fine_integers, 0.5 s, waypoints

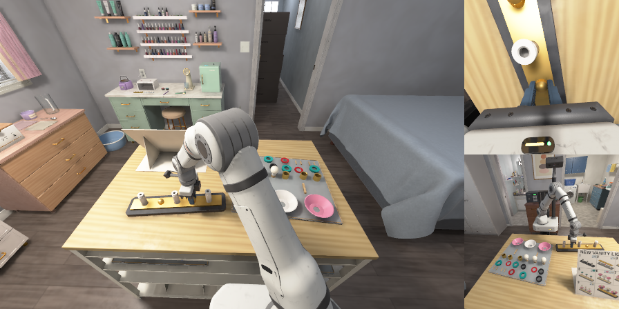R 483 347 862, 0 0 -100, 100 -6 0, 23. Base. Camera 9 153 1514, 78 2 -63, 3 -100 0
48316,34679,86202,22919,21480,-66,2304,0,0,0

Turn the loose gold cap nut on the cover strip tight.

48334,34645,86321,28858,12429,-70,1715,3,-1,1
